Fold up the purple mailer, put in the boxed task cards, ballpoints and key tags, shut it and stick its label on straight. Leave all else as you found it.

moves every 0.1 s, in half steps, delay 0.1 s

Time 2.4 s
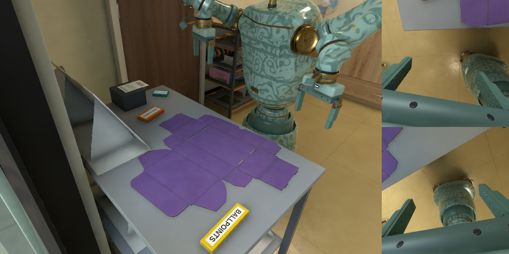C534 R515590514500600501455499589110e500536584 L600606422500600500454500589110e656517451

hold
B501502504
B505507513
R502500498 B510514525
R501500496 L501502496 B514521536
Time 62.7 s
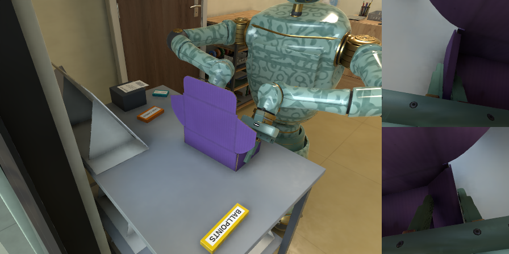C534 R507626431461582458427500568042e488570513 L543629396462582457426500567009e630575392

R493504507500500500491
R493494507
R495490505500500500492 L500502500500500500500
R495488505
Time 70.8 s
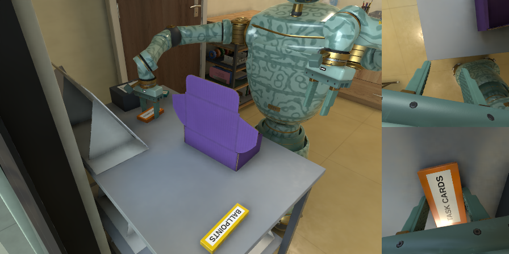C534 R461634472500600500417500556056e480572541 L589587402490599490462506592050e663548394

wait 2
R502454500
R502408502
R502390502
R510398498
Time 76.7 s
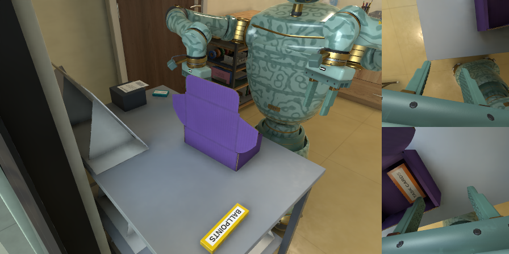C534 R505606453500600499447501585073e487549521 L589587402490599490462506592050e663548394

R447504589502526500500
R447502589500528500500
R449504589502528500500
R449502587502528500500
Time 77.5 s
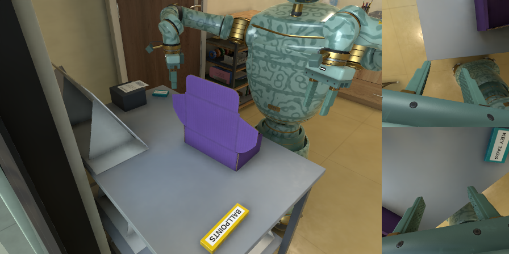C534 R481607494500600500488500599073e483553566 L589587402490599490462506592050e663548394

R447502589500528500500
R447504589502528500500
R451508585502528500500
R459520571502524502500
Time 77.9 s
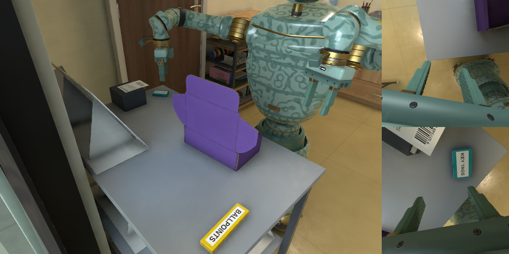C534 R471608511501600499507501600073e487558579 L589587402490599490462506592050e663548394

R468530556502516502500
R483522531
R493508509500502500500
hold
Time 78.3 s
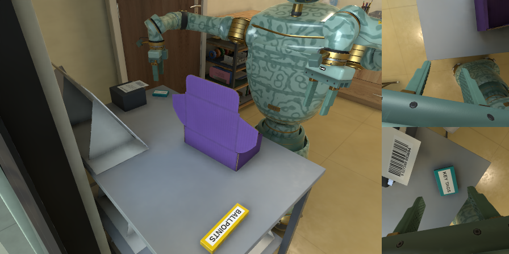C534 R466613520500600500517500599073e491563588 L589587402490599490462506592050e663548394

hold
R505534503500500500497
R507570505500498500500
R505578503
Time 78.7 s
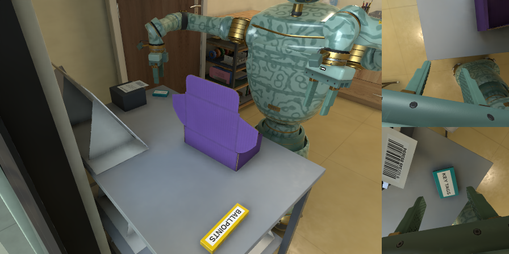C534 R466618520500600500517500599070e491564588 L589587402490599490462506592050e663548394

R502570500
R502554500
R502538502500500502500
R500518500
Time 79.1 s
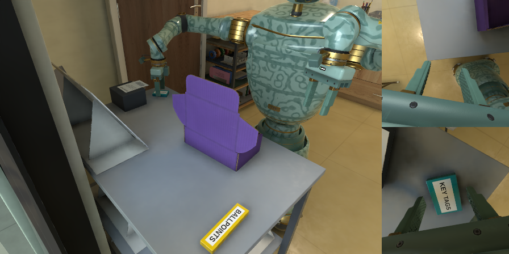C534 R467633521500600500516500599070e491566588 L589587402490599490462506592050e663548394

R500504500
hold
R502498502500500500497
hold
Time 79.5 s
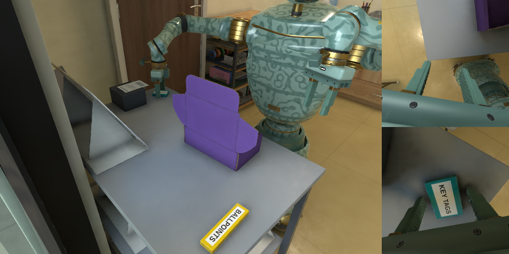C534 R467634521500600500516500599069e491567588 L589587402490599490462506592050e663548394

R500498500500500500497
hold
R500498500500500500497
hold
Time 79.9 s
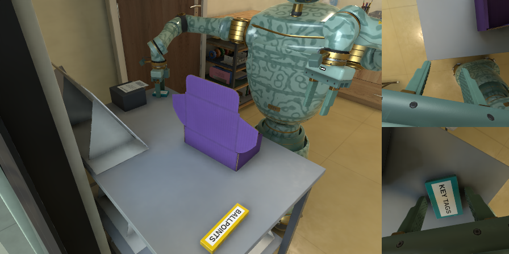C534 R467634521500600500516500599061e491567588 L589587402490599490462506592050e663548394

R500500500500500500497
hold
R502500502500500500497
R502498502
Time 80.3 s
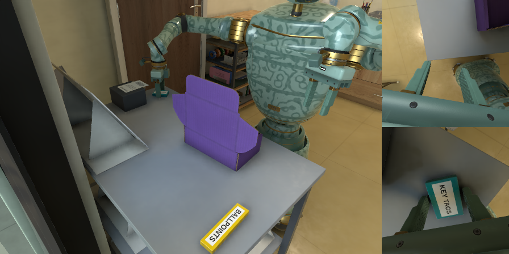C534 R467634521500600500516500599055e491567588 L589587402490599490462506592050e663548394

R500498502500500500497
hold
R500500500500500500497
hold
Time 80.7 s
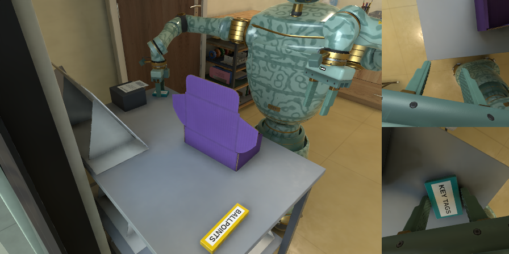C534 R467634521500600500516500599049e491567588 L589587402490599490462506592050e663548394

R502498500500500500497
hold
R500498500498500500497
hold
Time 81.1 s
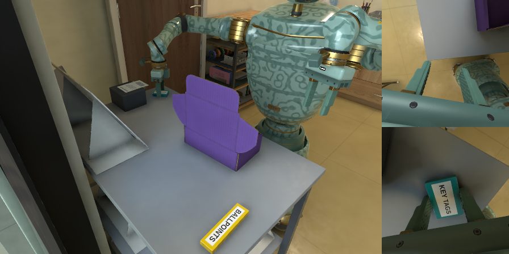C534 R467634521500600500516500599047e491567588 L589587402490599490462506592050e663548394

R500500502500500500500
hold
hold
R502452500
R502406500
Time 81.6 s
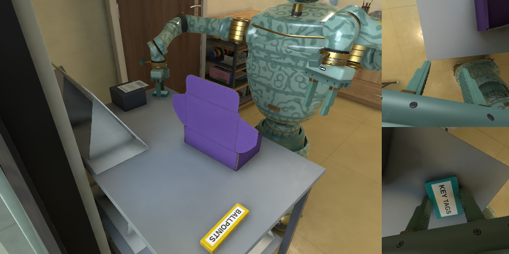C534 R467633521500600500516500599047e491567588 L589587402490599490462506592050e663548394

R504390499
R507396493
R524426462500490500500
R546458430500480500500
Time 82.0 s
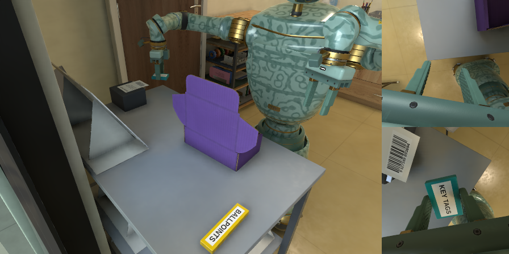C534 R469610517500600499513501599047e490563586 L589587402490599490462506592050e663548394

R557482414502476500500
R558494410502476500500e474456425 Le500500498
R558498410500476498500e477456421
R558498410498476500500
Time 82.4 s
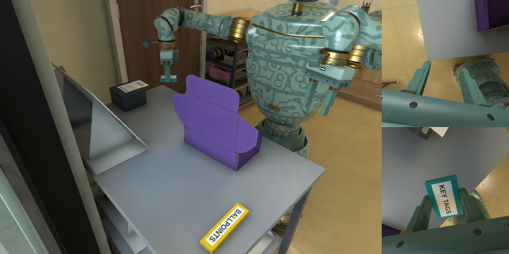C534 R482607497500600501495499600047e484554569 L589587402490599490462506592050e663548393

R558500410498476500500
R560498409498474498500
R560498409498474498500
R558498408498476500500
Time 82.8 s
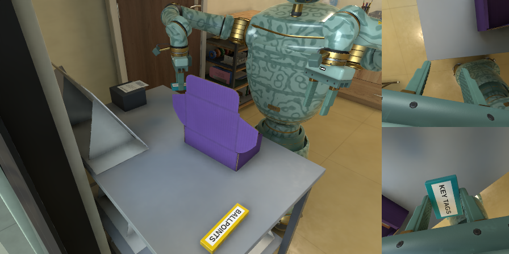C534 R495607477500600500476500597047e482550548 L589587402490599490462506592050e663548393

R558498408498476500500
R560498409498476500500
R560498409498476500500
R558498410498476500500
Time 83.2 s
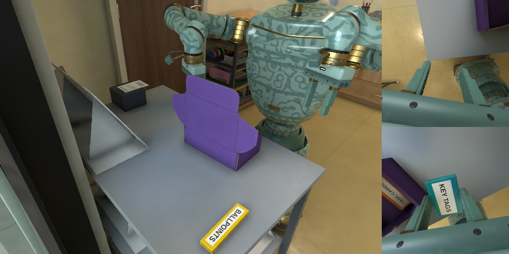C534 R506607459500600500460500592047e484548531 L589587402490599490462506592050e663548393

R558498410498474500500
R558498410498474500500
R558498410498476500500
R558498410498476500500
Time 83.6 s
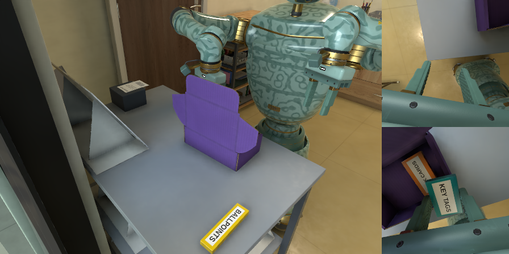C534 R519607439500600501443499582047e493548509 L589587402490599490462506592050e663548393

R558498410498476500500
R555502412498476500500
R547518426498480500500
R534532444498486500500
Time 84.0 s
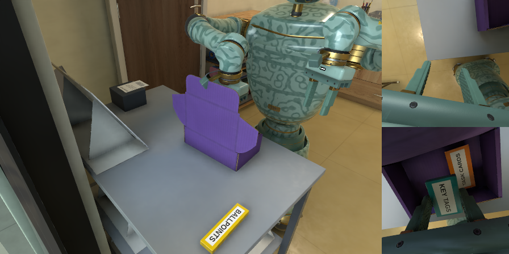C534 R531608420500600501429499571047e508551490 L589587402490599490462506592050e663548393

R518524471498492500500
R505506491
hold
R498498500
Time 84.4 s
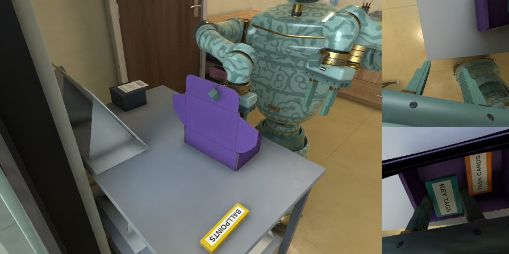C534 R535612414500600500426500567047e515556484 L589587402490599490462506592050e663548393

hold
hold
R502538502
R505576503
R502578502
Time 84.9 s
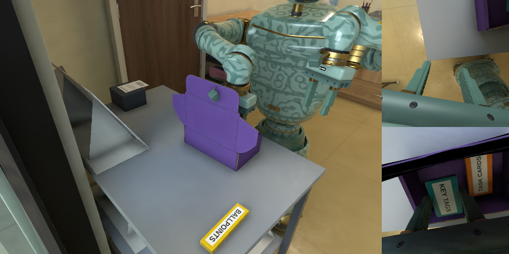C534 R535618414500600500426500567047e514561483 L589587402490599490462506592050e663548393

R500560502
R502544502
R500530502
R500516500
